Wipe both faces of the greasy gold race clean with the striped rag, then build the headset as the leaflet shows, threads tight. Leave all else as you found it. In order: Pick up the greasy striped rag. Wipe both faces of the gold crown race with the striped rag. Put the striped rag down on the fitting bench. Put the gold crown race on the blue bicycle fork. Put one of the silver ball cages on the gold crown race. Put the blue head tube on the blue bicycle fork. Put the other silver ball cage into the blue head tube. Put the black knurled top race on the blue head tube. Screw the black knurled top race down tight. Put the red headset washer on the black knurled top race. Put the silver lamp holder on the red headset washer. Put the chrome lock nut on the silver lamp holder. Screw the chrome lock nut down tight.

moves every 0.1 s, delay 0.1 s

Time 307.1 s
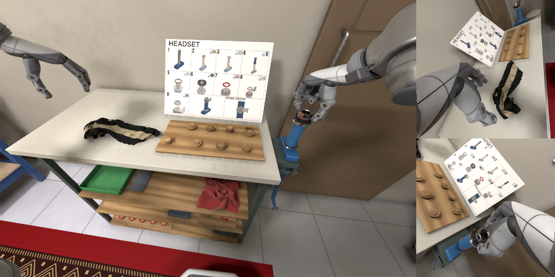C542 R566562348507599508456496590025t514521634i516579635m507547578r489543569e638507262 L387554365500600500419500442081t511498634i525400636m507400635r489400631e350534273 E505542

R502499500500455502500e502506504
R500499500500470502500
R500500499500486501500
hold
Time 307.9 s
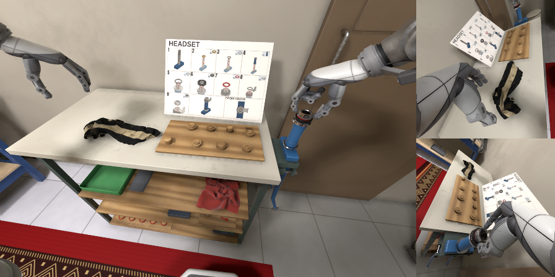C542 R566561349500599510417495555024t514522634i516578635m507547580r489544571e640510261 L387554365500600500419500442081t511498634i525400636m507400635r489400631e350534273 E505542

R499501499500502500500i500495500
R499501499500505500500t500499500i500495500
R501501499500519500500i500494500
R501501499500536500500t500503499i500497499
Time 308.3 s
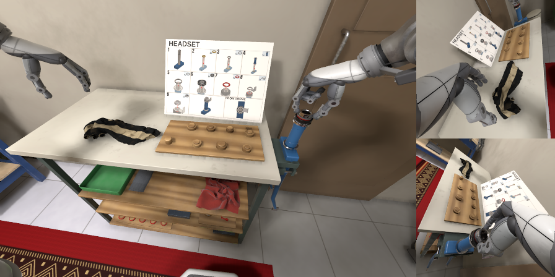C542 R566561349501600510420495560022t514522634i516574636m507547580r489544571e640510260 L387554365500600500419500442081t511498634i525400636m507400635r489400631e350534273 E505542

R500501499500547500500t501513497i502487496m500500499r500500498
R499501499501552500500t502524494i504477492m500500497r500500497
R499501499501556499500t503529491i505470488m500500496r500500497
R499500500501560499500t502528492r500500497e473477540
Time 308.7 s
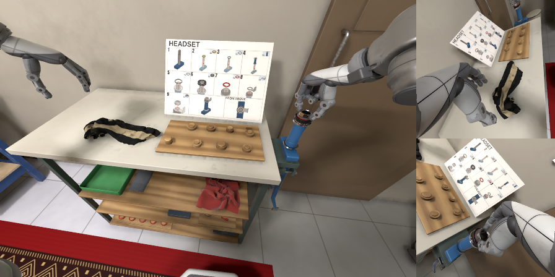C542 R566562349507600505484496599015t515528633i518572635m507547577r489544568e637507265 L387554365500600500419500442081t511498634i525400636m507400635r489400631e350534273 E505542

R499500500501562499500t502527491i503470488m500500497r500500497
R499500500501562499500t502527491m500500497r500500497e452468550
R500500500500563499500t503528491m500500497r500500497
R500500500500563499500t502528491m500500497r500501497e444472544
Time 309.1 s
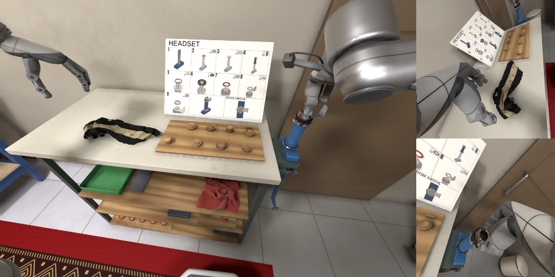C542 R566561349508600498565496576015t515528633i516571635m507547573r490544565e621496283 L387554365500600500419500442081t511498634i525400636m507400635r489400631e350534273 E505542

R500500499499557498500t502528491i505471489m500500497r500501497e443470533
R500499499500536498500t502528491m500500497
R499499498500514498500t502528491m500501497r500501498
R500500498t502527491
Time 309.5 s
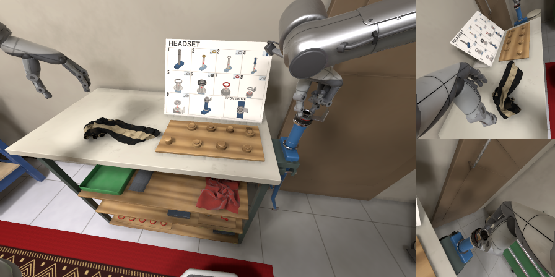C542 R566561349507600494595495532015t515528634i516572635m507547570r489545562e606488291 L387554365500600500419500442081t511498634i525400636m507400635r489400631e350534272 E505542

Rt502527491r499501499
Rt501519494i503479493m500501499r500501499
Rt500506499i501494499m500500501r500500501
R500500498500494500500t500499500i500501500
R500500498500472500500m500499501r500499501e519504485
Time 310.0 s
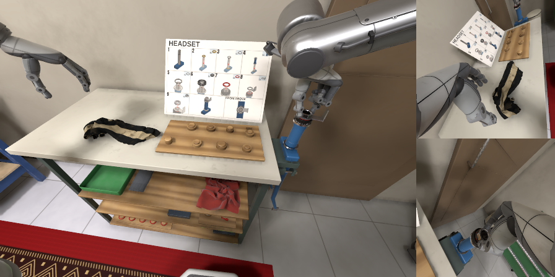C542 R566561349508600494594495533016t515528633i516573635m507548568r489546561e606488291 L387554365500600500419500442081t511498634i525400636m507400635r489400631e350534272 E505542

R500500498500451500500t500499500
R501501497500439500500t500499500i500499500
R502501497500437501500t499497500i500501500e555530455
R502501497500437501500t499495500i500503500m500500503r500499503
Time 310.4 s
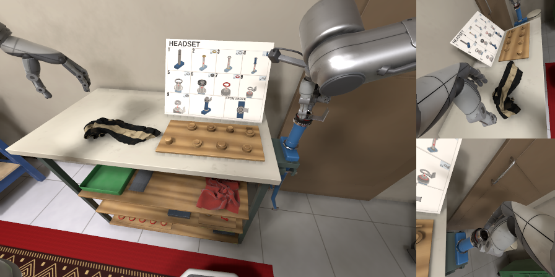C542 R566561349511599499553495585019t515526634i515575636m507547569r489545562e625496277 L387554365500600500419500442081t511498634i525400636m507400635r489400631e350534273 E505542

R501501497500437501500t500496500i501504499m500500507r500499506
R502501498501440501500i501503500r500499506
R503500499501443502500m499500507r500499506e521517466
R503500499501447502500
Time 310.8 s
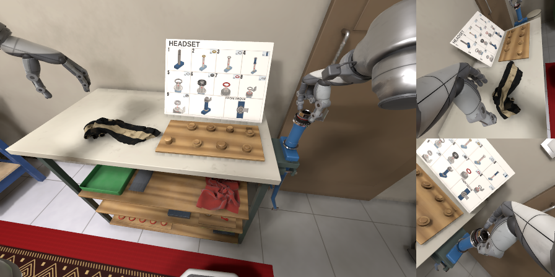C542 R566562348508599506471496595025t514522634i516579635m507547576r489544568e638506261 L387554365500600500419500442081t511498634i525400636m507400635r489400631e350534273 E505542

R502500499501451502500r500500503
R501500500501457501500m500500502e502508506
R500500500500473501500
R500500499
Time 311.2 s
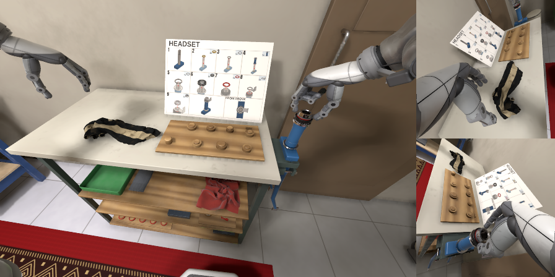C542 R566561349502599511419495558026t514522634i517580636m507547580r489544571e640509261 L387554365500600500419500442081t511498634i525400636m507400635r489400631e350534273 E505542

R500500499500498501500t500501501
R501500499
hold
R501501499t501502500i500497500
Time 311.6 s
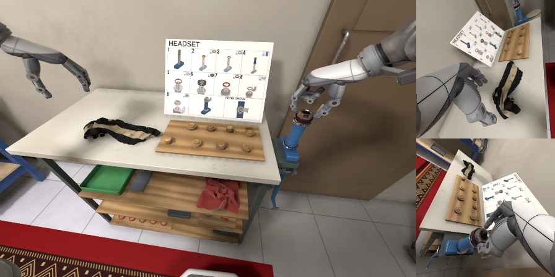C542 R566561349501599510416495555026t514522634i517580636m507547580r489544571e640509261 L387554365500600500419500442081t511498634i525400636m507400635r489400631e350534273 E505542

Ri499495500
R501501499500501500500i499495500
R501501499500503500500i500494500
R501501499500507500500t500501500i500494500
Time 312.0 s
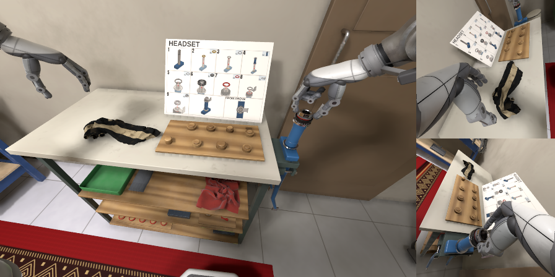C542 R566561349501599510417495555023t514523634i516576636m507547580r489544571e640509261 L387554365500600500419500442081t511498634i525400636m507400635r489400631e350534273 E505542

R500501499500523500500i500498500
R500501498500538500500t501509498i501491497m500500499r500500499
R499501498500548500500t502520495i503480494m500500497r500500497
R499501499501553500500t503530491i505470489m500500496
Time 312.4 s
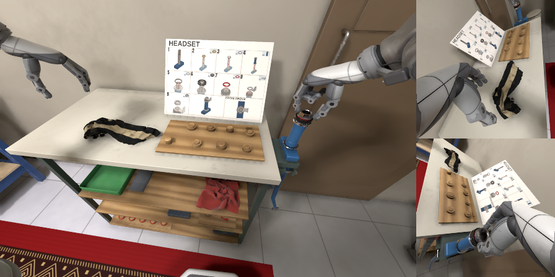C542 R566561348504600508443496582018t515526634i516574635m507547580r489544571e640508260 L387554365500600500419500442081t511498634i525400636m507400635r489400631e350534273 E505542

R499501500501557500500t502527491i505469488r500500497
R499500500501560499500t502528491i504469488m500500497r500500497e470475542
R499500500500562499500t502528491m500500497r500500497
R500500500500563499500t503528490m500500497r500500497e450466550
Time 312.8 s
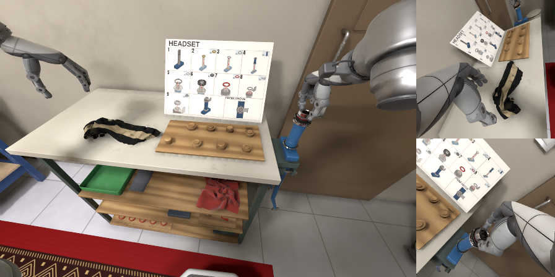C542 R566561349508600503520496598015t515528634i516572635m507547575r489544567e629500274 L387554365499600500419500442081t511498634i525400636m507400635r489400631e350534273 E505542

R501500500500563499500t502528490m500500497r500501497
R501500500500562498500t503529490m500500497r500501497
R500500499500553497500t503529490i505471489m500500497r500501497e448476532
R500500499500531498500t503529490m500500497
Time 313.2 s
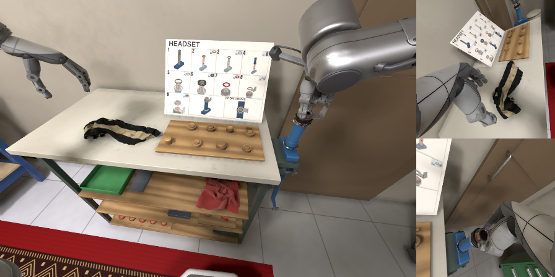C542 R567561349507600496582496557015t515527634i517571635m507547572r489544563e614493287 L387554365500600500419500442081t511498634i525400636m507400635r489400631e350534273 E505542

Rt503529490m500501497r500501498
R500500500500502500500t503528491i497471488
Rt504529490m500501499r500502499
Rt504529490m500501499
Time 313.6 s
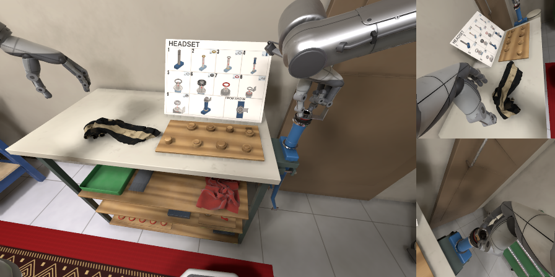C542 R566561349507600494595495532016t515528634i519571635m507548568r489546561e606488291 L387554365500600500419500442081t511498634i525400636m507400635r489400631e350534273 E505542

R500500498
Rt503518495i503482494
R500500498500499500500t500503499i500497499m500499501r500499500
R500500498500490500500t500499500i500501500
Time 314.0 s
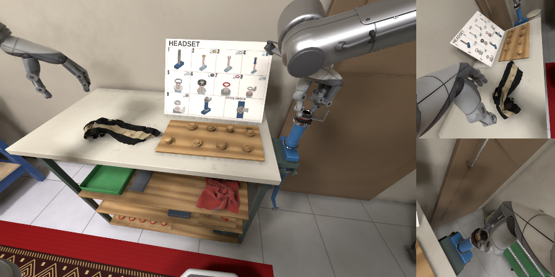C542 R566561349507600494595495532017t515528634i516572635m507549567r489547560e606488291 L387554365500600500419500442081t511498634i525400636m507400635r489400631e350534272 E505542

R501500498500467500500
R501500498500448500500t500499500i500499500e543516470
R501501497500438500500t500499500i500499500
R501501497500437500500t499497500i500502500
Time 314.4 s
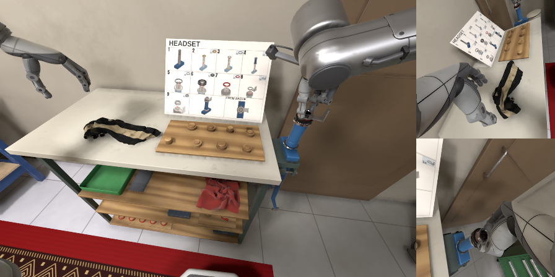C542 R566561349510599497567495574020t514525634i515575636m507548568r489546560e621494281 L387554365500600500419500442081t511498634i525400636m507400635r489400631e350534272 E505542

R501501497500437501500t499495500i501504499m500499505r500499504e549532450
R502501498501438501500t500497500m500500506r500497507
R502500498501440502500m500500507r500497507
R502500498501443502500i500501500m500500507r500499506
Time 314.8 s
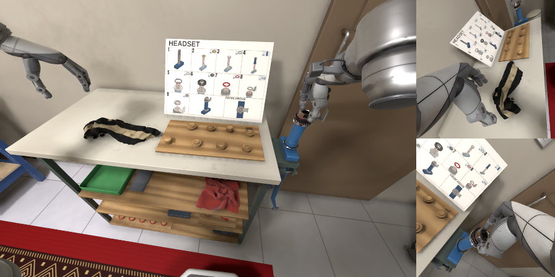C542 R566561349509599505486496599025t514522634i516579635m507547573r489544565e637506263 L387554365500600500419500442081t511498634i525400636m507400635r489400631e350534273 E505542

R502500499500448502500r500500504e509507482
R502500500500452501500i500500501
R501500500501460501500m500500502r500500502e501506507
R500500499501476502500
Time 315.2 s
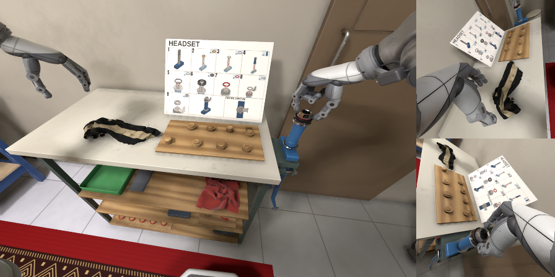C542 R567561349503599510425496566025t514522634i516580635m507547579r489543570e640509260 L387554365500600500419500442081t511498634i525400636m507400635r489400631e350534273 E505542

hold
hold
hold
R500501500499501500500t500502501i500496500
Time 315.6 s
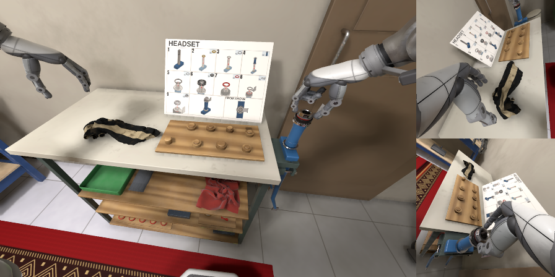C542 R566561348500599511416495555025t514522634i516579636m507547580r489543571e640510260 L387554365500600500419500442081t511498634i525400636m507400635r489400631e350534273 E505542

R500501500t501504501i500494500
R500501499500502500500i500494499
R500501499500506500500t500501500i500494500
R500501499500521500500t501502499i500498499
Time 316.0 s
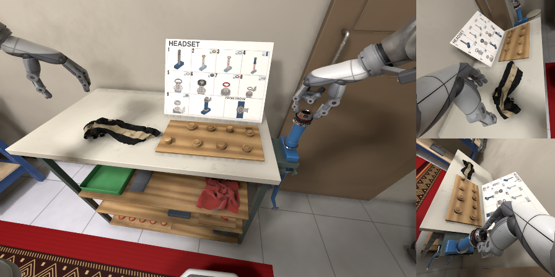C542 R566561349501600510417495556021t514523635i517575636m507547580r489543571e640510261 L387554365500600500419500442081t511498634i525400636m507400635r489400631e350534273 E505542

R500501499500537500500t501510498i501491498m500500499r500500499
R500501498501548500500t502520495i503480494m500500497r500500497
R499501499501553500500t503530491i504470490m500500496
R499501500501556500500t502529490i504469488r500500497
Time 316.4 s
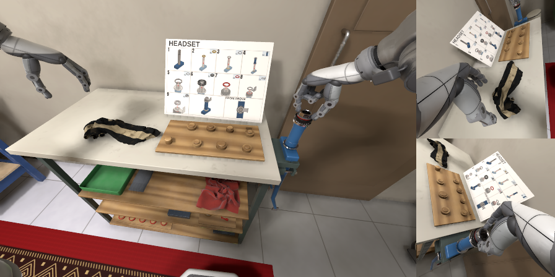C542 R566561348506600507458496590016t515528634i517573635m507547578r489543569e639508262 L387554365500600500419500442081t511498634i525400636m507400635r489400631e350534273 E505542

R499501500501559500500t503529490m500500497r500500497e471476541
R499500500501562499500t502529490m500500497r500500497
R500500500500563499500t502529490m500500497r500500497
R500500500500563499500t502529490m500500497r500501497e446470549
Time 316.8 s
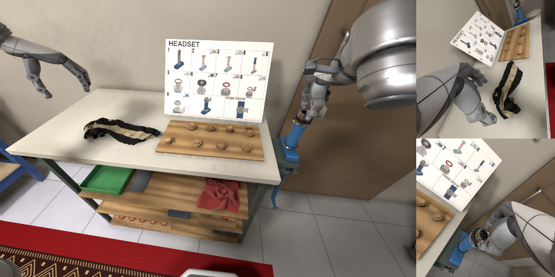C542 R566561349509600501539496592015t515528634i516572635m507547574r489543566e626499279 L387554365500600500419500442081t511498634i525400636m507400635r489400631e350534273 E505542

R501500500500563498500t502529490m500500497r500501497
R500500500499556498500t502529490m500500497r500501497e443470532
R500500499499534498500t502529490m500500497
Rt502529490m500501497r500501498
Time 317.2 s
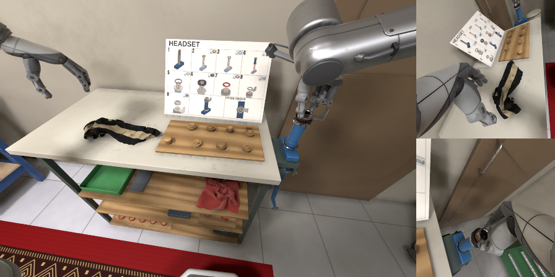C542 R566562349507600494591496542015t515528634i516572635m507547571r489544562e610490290 L387554365500600500419500442081t511498634i525400636m507400635r489400631e350534272 E505542

R501500498500502499500t502528490
Rt502529490r500502499
Rt502529490m500501499
Rt501519495i503480494
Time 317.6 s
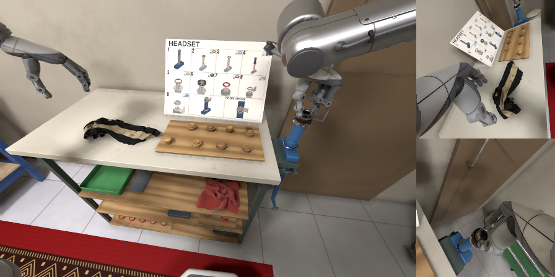C542 R566561349508599494595495532016t515528634i516572635m507548568r489546560e606488291 L387554365500600500419500442081t511498634i525400636m507400635r489400631e350534272 E505542

R500500498500499500500t500504499i501495499m500500501r500499500
R500500499500492500500t500499500i499500500m500499501
R500500499500470500500i500500499e522506484
R501500498500449500500t500499500i500500499
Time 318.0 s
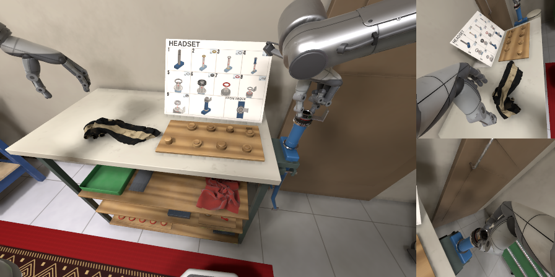C542 R566561349509599494588495548019t515527634i516575635m507548569r489545560e610489289 L387554365500600500419500442081t511498634i525400636m507400635r489400631e350534272 E505542

R501501497500439501500t500499500e553523460
R502501497500437501500t500497500i501502500
R501501497501436501500t499495500i500504501m500499504r500499504
R502501497501437501500t499496500m500500506r500498506e543532451
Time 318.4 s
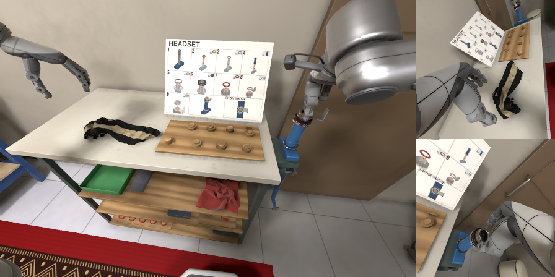C542 R566561349510599502520496598023t514524634i517577635m507547570r489545561e630500272 L387554365500600500419500442081t511498634i525400636m507400635r489400631e350534273 E505542

R503501498501441501500t500498500i500502500m500500507r500498507
R502500498501444502500m499500507r500499506
R502500499500448502500r500500505
R502500500500451502500m500500503
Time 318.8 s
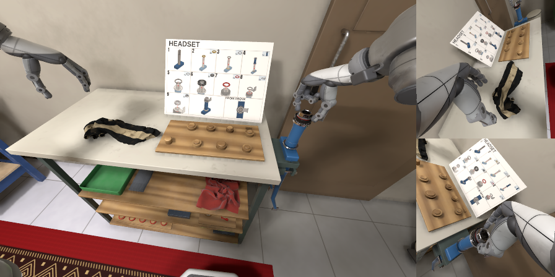C542 R566561348506599508444496583025t514522634i517579635m507547578r489543569e639508260 L387554365500600500419500442081t511498634i525400636m507400635r489400631e350534273 E505542

R502500500501458502500m500500502
R500500499501475502500r500500501
R500500499
Rt500501500
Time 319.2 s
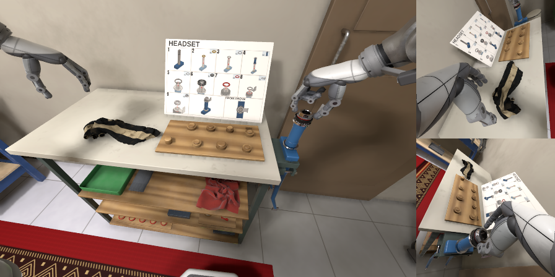C542 R566561349500599511417494555026t514521634i517579635m507547580r489543571e640509260 L387554365500600500419500442081t511498634i525400636m507400635r489400631e350534273 E505542

R500501499499500500500
hold
R501501499500500500500
Rt500502500i499499500
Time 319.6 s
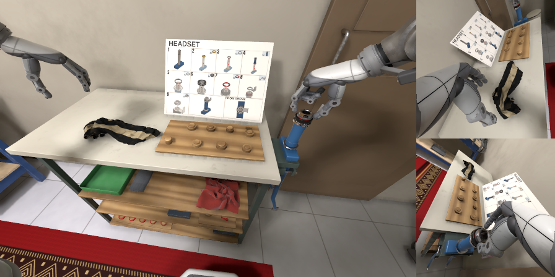C542 R566561348501600510417495555025t514522634i517580635m507547580r489543571e640509261 L387554365500600500419500442081t511498634i525400636m507400635r489400631e350534273 E505542

R501500499t501504500i500496500
R501500500500501500500t501504500
R501500500500503500500t500499500i500496500
R501501499500509500500t500499500i500496500
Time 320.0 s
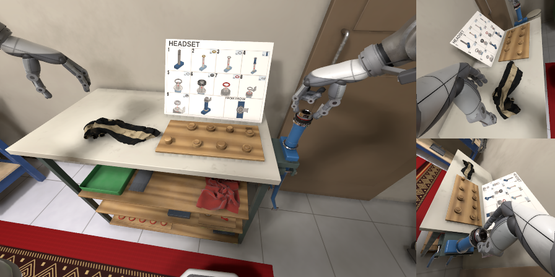C542 R566561349501600510417495556022t514524634i517576635m507547580r489543571e640509261 L387554365500600500419500442081t511498634i525400636m507400635r489400631e350534273 E505542

R500501499500524500500i500496500
R500502499500539500500t500502500i500499500
R499501498501548500500t501512498i501489498m500500498r500500498
R498501499501553500500t502523495i503479494m500500496r500500497
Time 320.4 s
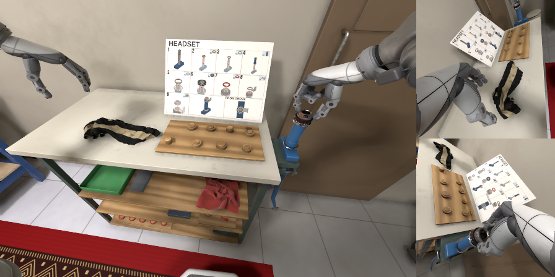C542 R567561349505600508452496588019t515526634i517575635m507547580r489543571e640508260 L387554365500600500419500442081t511498634i525400636m507400635r489400631e350534273 E505542

R499500500501557500500t503529490i504471489r500500497
R499500500501561499500t502527491i504472489m500500497r500500497
R499500500500562499500t503529490i504471489m500500497r500500497e458470550
R500500501500563499500t503529490m500500497r500500497
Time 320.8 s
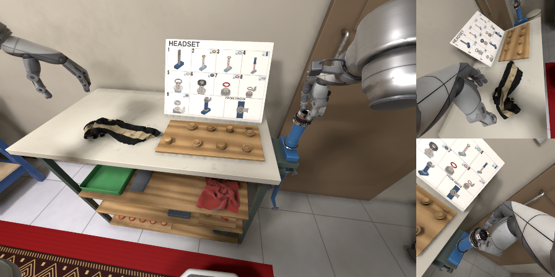C542 R566561349508600501533496594015t515528634i517572635m507547575r489543567e629500275 L387554365500600500419500442081t511498634i525400636m507400635r489400631e350534273 E505542

R500500501500563498500t502529490m500500497r500500497e444469548
R501500500500563498500t503530490m500500497r500501497
R500500500500552498500t503530490m500500497r500501497e450476530
R500500499499529498500t503530490m500500497r500501497
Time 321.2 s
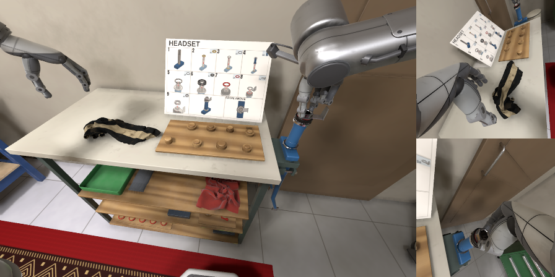C542 R567561349507600494592496539015t515528634i516572635m507547571r489544563e609490290 L387554365500600500419500442081t511498634i525400636m507400635r489400631e350534273 E505542

Rt503530489m500501497r500501498
Rt503529490
Rt502529490r500502499
R501500499t501517495i502483495r500501500
R501499499500499500500t500501500i500498500m500499501r500499500
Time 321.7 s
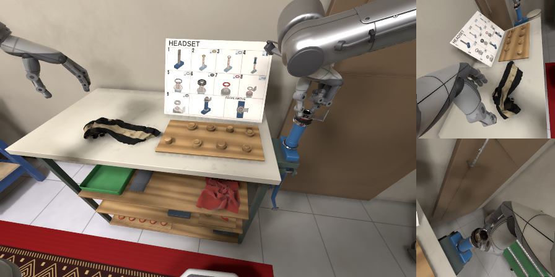C542 R566561349508599493594495532015t515528634i517572635m507548568r489546561e606488291 L387554365500600500419500442081t511498634i525400636m507400635r489400631e350534272 E505542

R501500499500488500500t500499500i500501500
R500500499501465500500
R501501498500447500500t500500499i500500499e544517469
R502501497500439501500t500499500i501500500
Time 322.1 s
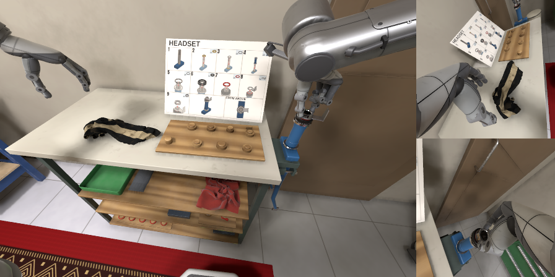C542 R566561349509599495586495552019t515526634i516575635m507547569r489545561e611490288 L387554365500600500419500442081t511498634i525400636m507400635r489400631e350534272 E505542

R501501497500437501500t500497500i501503500
R501501497501436501500t499496500i500505500m500500505r500499505e549532450
R502501497501437501500t499497500i499504500m500500507r500499506
R502500497501441501500t500499500m500500507r500500507
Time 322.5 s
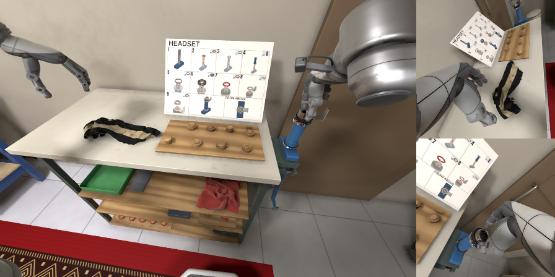C542 R566561349510599504505496600024t514522634i517579635m507546572r489544564e635504267 L387554365500600500419500442081t511498634i525400636m507400635r489400631e350534273 E505542

R502500498501445502500m500500506r500500506
R502501500500448502500
R502500500500451502500m500501503
R501500500500461502500
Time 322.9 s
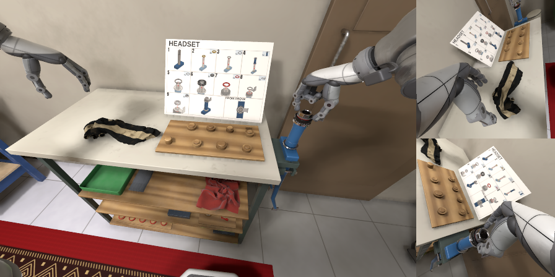C542 R566561348505599509441496581025t514522634i516579635m507546579r489544570e640508259 L387554365500600500419500442081t511498634i525400636m507400635r489400631e350534273 E505542

R500500499501479502500
R500500499500493501500
hold
hold
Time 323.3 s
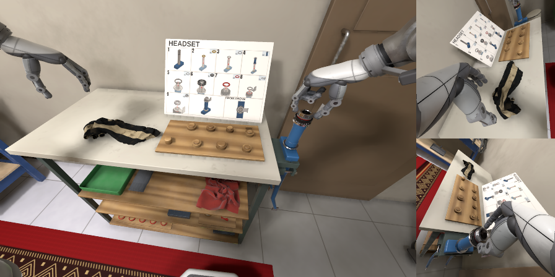C542 R566561349500599510416495555025t514522634i516579635m507547580r489544571e640509261 L387554365500600500419500442081t511498634i525400636m507400635r489400631e350534273 E505542

R500502499500501500500t500502500i500497500
Rt501504500i500495500
R499501499500502500500t500499500
R499501499500506500500i500495500
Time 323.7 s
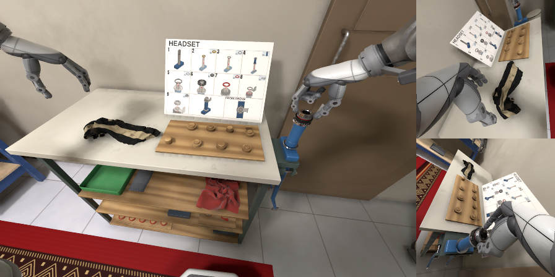C542 R566561349501599510417495555023t514523634i516576635m507547580r489544571e640509261 L387554365500600500419500442081t511498634i525400636m507400635r489400631e350534273 E505542

R500501499500521500500i500495500
R500501499500537500500i500495500
R499500498500548500500t501509499i501492498m500500499
R499501499501553500500t502520496i503482494m500500497r500500497
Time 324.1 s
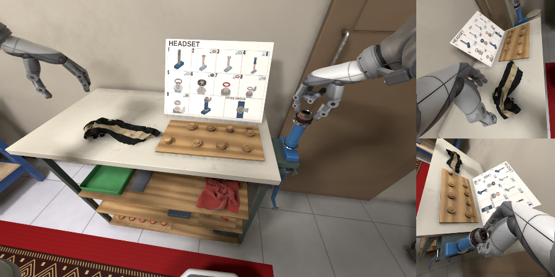C542 R566561349504600508442496581023t514521634i516574636m507547580r489544571e640509260 L387554365500600500419500442081t511498634i525400636m507400635r489400631e350534273 E505542

R499501500501556499500t503530492i505472489m500500496
R500500500501560499500t502526492i504471489r500500497
R500500500501562499500t502527491i503471489m500500497r500500497e461471549
R500500500501562499500t502527491m500500497r500500497
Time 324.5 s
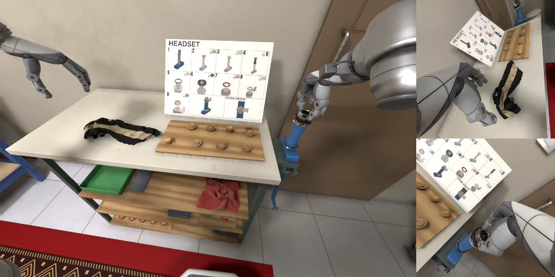C542 R566561349508600503507496600015t515528633i519571635m507547576r489544568e634504270 L387554365500600500419500442081t511498634i525400636m507400635r489400631e350534273 E505542

R500500500500563499500t502527491m500500497r500500497e446469548
R500500500500563499500t503527491m500500497r500501497
R500500499499556498500t503527491m500500497r500501497e444471531
R500500499499534498500t503527491m500500497r500501497
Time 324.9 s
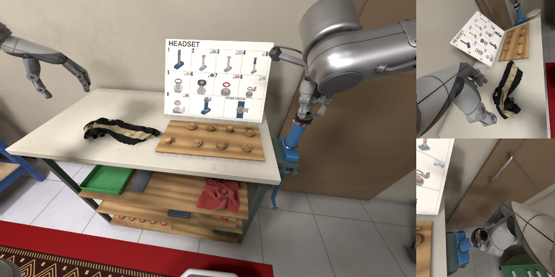C542 R566561349507600496587496550015t515528633i519572635m507547572r489544564e610490290 L387554365500600500419500442081t511498634i525400636m507400635r489400631e350534273 E505542

Rt503527491m500500497
Rt503526491m500501497r500501498
Rt503527491
Rt502518495i501480494
